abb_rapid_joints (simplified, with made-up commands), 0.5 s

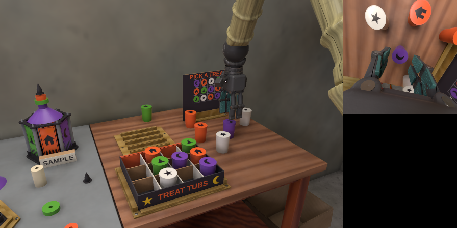R joints 159 29 -62 106 11 -40 -111, 347 -816 909, 0 1 -100, 60 -80 -1, 57. Torso joints 535. Base. Camera 288 124 1302, 27 -87 -40, -96 -29 -1
MoveAbsJ [158.7,28.5,-62.2,106.3,10.5,-40.1,-110.9], v10, fine, tool0;
g_MoveTo 57.0;
Set_torso [534.7];
Set_base [0.0,0.0,0.0];

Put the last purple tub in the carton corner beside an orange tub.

MoveAbsJ [157.3,30.4,-61.2,106.8,10.5,-36.9,-110.2], v80, fine, tool0;
Set_base [0.1,0.0,0.0];
